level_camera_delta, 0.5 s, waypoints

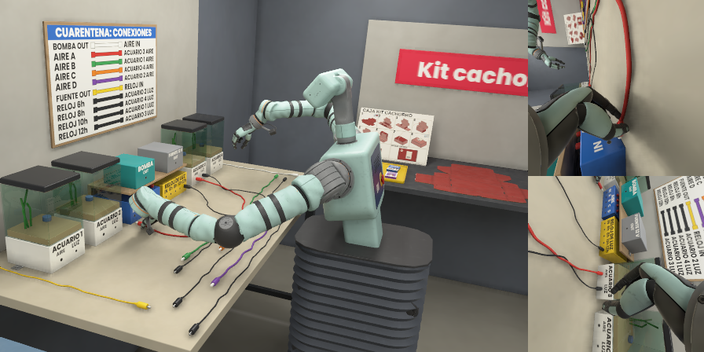R -72 509 1985, -19 91 38, -90 0 -44, 9, tips 13 24 104, 13 54 105, 6 36 62. L -348 670 1489, -54 75 39, -59 0 -81, 4, tips 13 -27 105, 13 -52 105, 5 -37 62. Base. Camera 1501, 2 30 95, 100 -7 0

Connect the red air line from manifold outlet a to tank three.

R500500500500500500501t500499500i500500500m500500500 L500500500500500500496t500492500i500506500m499500500 B500500500
